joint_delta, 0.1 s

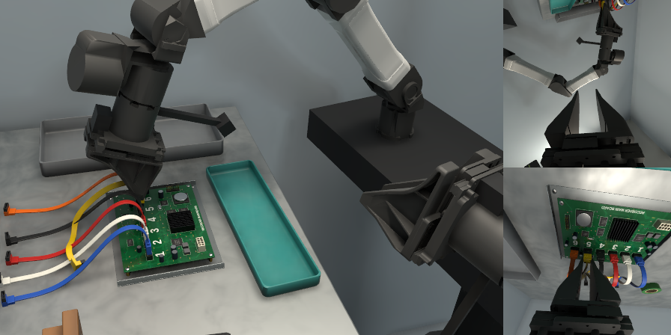R joints 6 41 66 52 95 14, 551 -252 48, 36 -6 -93, 15 99 0, 13. L joints 17 4 146 -75 31 5, 374 45 189, 21 -97 13, 96 23 14, 30. Camera 705 410 548, -37 -74 -56, -90 43 3

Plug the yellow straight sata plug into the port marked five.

R500501477519499498495
